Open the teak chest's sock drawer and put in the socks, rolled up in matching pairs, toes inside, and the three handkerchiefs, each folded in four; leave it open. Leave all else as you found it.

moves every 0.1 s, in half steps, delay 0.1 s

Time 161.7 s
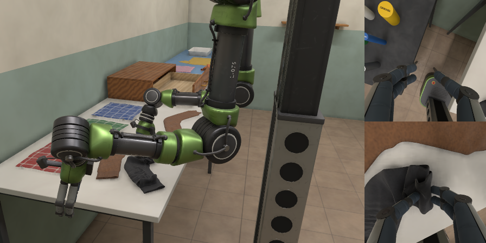C522 R467655541507599509557488581021t500480646i512518647m488519647e557584535 L431626412479598500498500600034t500526645i512475647m488475647e522584427

R502498501472500521500t500497500i500503500m500503500
R502488501
R502478500t500497500i500503500m500503500
R500470500500500500500
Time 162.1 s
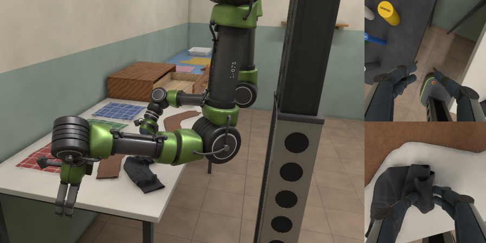C522 R467654541496600495558506582027t500477646i512521647m488521647e560583533 L430626412479598500498500600034t500526645i512475647m488475647e522584427

R502468501t500497500i500503500m500503500
R508470508500500500500i500503500m500503500
R514470515497500503500t500497500
R517472521493500504500t500497500i500503500m500503500
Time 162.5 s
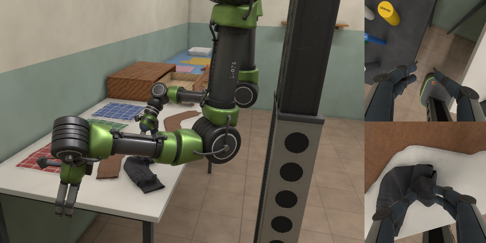C522 R467649541496600495558506582033t500474646i512524647m488525647e561583533 L430626412479598500498500600034t500526645i512475647m488475647e522584427

R518472524491500506500t500497500i500503500m500503500
R518474524491500506500t500497500i500503500m500503500
R518474522491500506500
R512482516
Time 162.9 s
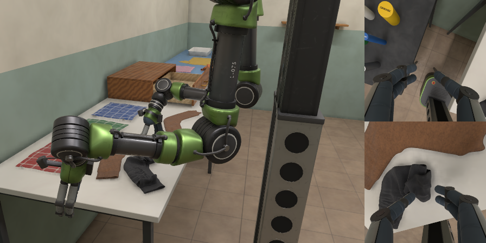C522 R470644545493599491557512581040t500471646i512528647m488528647e563583531 L431626412479598500498500600034t500526645i512475647m488475647e522584427

hold
hold
hold
R500510498497500503500
R497522497493500506500i500501500m500501500
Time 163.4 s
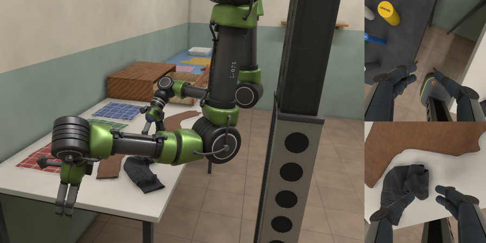C522 R471643546492599489557514581041t500470646i512528647m488528647e563583530 L430626412479598500498500600034t500526645i512475647m488475647e522584427

R495532495490500509500
R493534496488500509500
R493536496488500509500
R493536496487500507500
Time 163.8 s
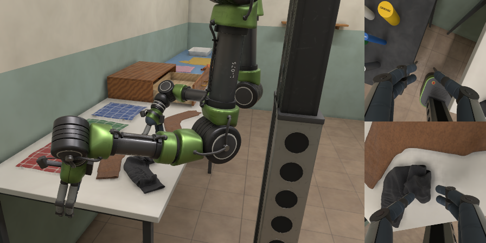C522 R470647546488598484556520580042t500470646i512529647m488529647e562583530 L430626412479598500498500600034t500526645i512475647m488475647e522584427

R495536495497500503500
R497536495505500497500
R499536496514500490500
R500534498516500490500
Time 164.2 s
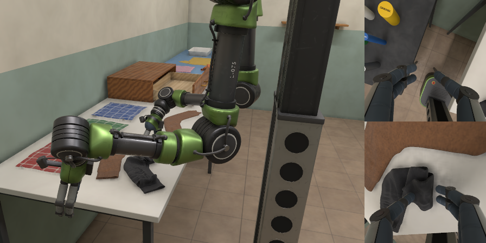C522 R469653545486597480556524579042t500470646i512529647m488529647e561583531 L430626412479598500498500600034t500526645i512475647m488475647e522584427

R502524500
R502512500
R502504500502500500500
Ri500500499
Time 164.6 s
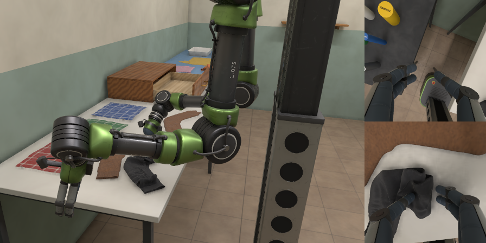C522 R469658545490599487557516581042t500470646i512529647m488529647e560583532 L430626412479598500498500600034t500526645i512475647m488475647e522584427

Rt500500499
hold
Rt500504499i500498500m500498499
R500502498498500500500t500510498i500493499m500493498
R499502496497500503500t500518495i500487497m500487497
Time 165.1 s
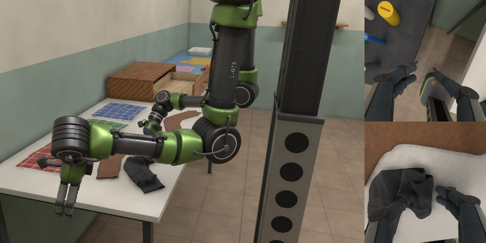C522 R469658545491599488557515581040t500471645i512528646m488528646e560584532 L430626412479598500498500600034t500526645i512475647m488475647e522584427

R499500494495500503500t500526490i500480494m500480494
R499498494495500503500t500528487i500477492m500477492
R499498494495500503500t500518493i500483495m500483495
R499498496495500503500t500507499i500491499m500491499
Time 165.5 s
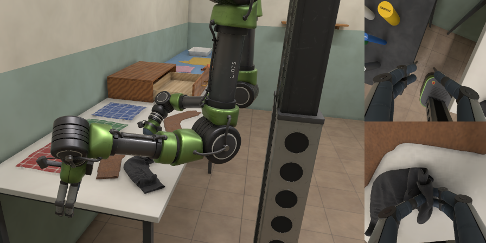C522 R468658544489598485557518580001t500494638i512511642m488512642e560584532 L430626412479598500498500600034t500526645i512475647m488475647e522584427

R499500496t500502501i500496500m500495500
R499500494495500503500t500501501i500497500m500497500
R497500495t500499502i500499500m500498500
R499500496495500505500t500498502i500499501m500499501
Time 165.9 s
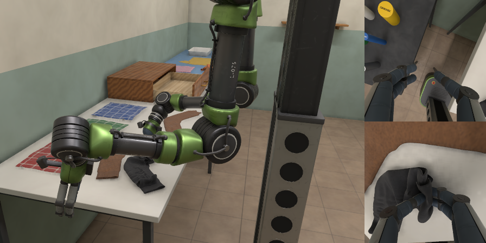C522 R467658543488598482556521580002t500492640i512511644m488511644e559584532 L430626412479598500498500600034t500526645i512475647m488475647e522584427

R499500496493500506500t500498502i500500501m500500501
R499500496493502506500t500503499i500496499m500496499
R499500496493502506500t500505498i500495498m500495498
R499500496493500506500t500511495i500490496m500490496
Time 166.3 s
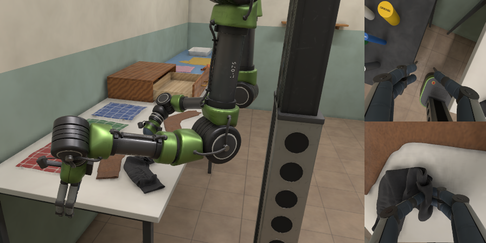C522 R467658542485597479556526579003t500491642i512511645m488511645e559584532 L430626412479598500498500600034t500526645i512475647m488475647e522584427

R500500498491500506500t500513494i500488495m500489495
R499498496495500503500t500520489i500483492m500483492
R499498496502500500500i500482492m500482492
R499496496509500494500t500521487i500482491m500481491
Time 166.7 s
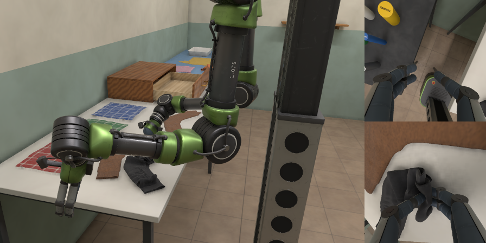C522 R466658541482595476555530578000t500493641i512509644m488510644e559584532 L430626412479598500498500600034t500526645i512475647m488475647e522584427

R499496496512500491500t500521487i500482491
R499496496512500491500t500522487i500482491m500481491
R499496496513500493500
R499496496513500493500
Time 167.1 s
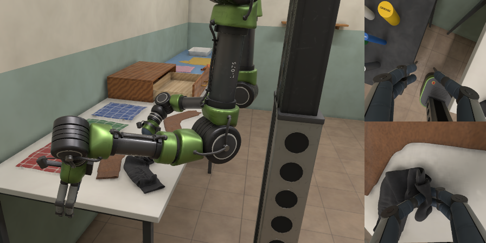C522 R466658541487597482557523579000t500493642i512509644m488509644e559584532 L430626412479598500498500600034t500526645i512475647m488475647e522584427

R500496498513500493500
R500496498509500494500
hold
R502498500501500498500
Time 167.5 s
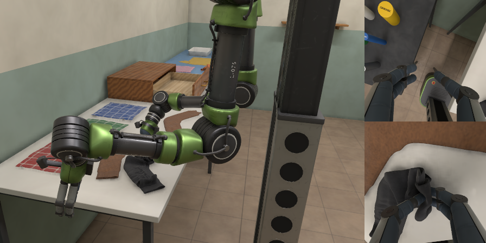C522 R466657541491599488557515580000t500493642i512509644m488509644e559584533 L430626412479598500498500600034t500526645i512475647m488475647e522584427

hold
hold
hold
R502496500503498497500
R502494500509498494500
